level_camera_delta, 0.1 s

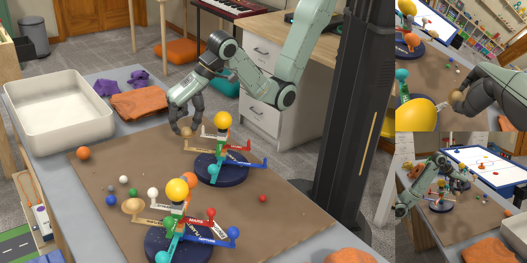R -38 634 1038, 0 100 0, -93 0 -38, 19, tips 20 30 149, 20 81 150, 8 54 76, -13 52 68. Base. Camera 1543, 0 53 85, 100 0 0

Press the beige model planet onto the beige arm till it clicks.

R500505499500500500485t501508498i501492498m500499501r500500500 B500500500
